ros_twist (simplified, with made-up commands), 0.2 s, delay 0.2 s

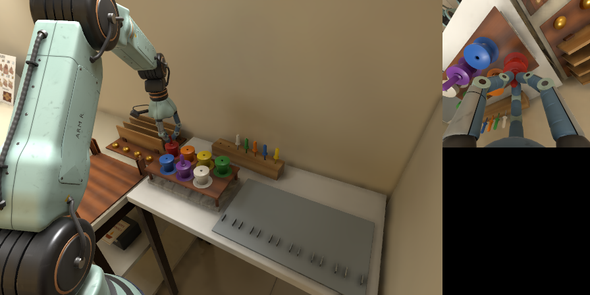R 436 306 149, -1 -5 -100, 86 52 -4, 7, tips 0 -13 147, 7 4 146, -12 7 147. Base. Camera 11 -340 644, 59 55 -60, 65 -76 -5

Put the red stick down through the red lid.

twist: {linear: {x: 0.000, y: 0.000, z: 0.000}, angular: {x: 0.00, y: 0.00, z: 0.00}}
gripper: {position: 0.028}
thumb: {thumb_x: 0.000, thumb_y: -0.049, thumb_z: -0.004}
index: {index_x: 0.065, index_y: 0.036, index_z: 0.000}
middle: {middle_x: -0.042, middle_y: 0.024, middle_z: -0.004}
cmd_vel: {linear: {x: 0.000, y: 0.000}, angular: {z: 0.00}}
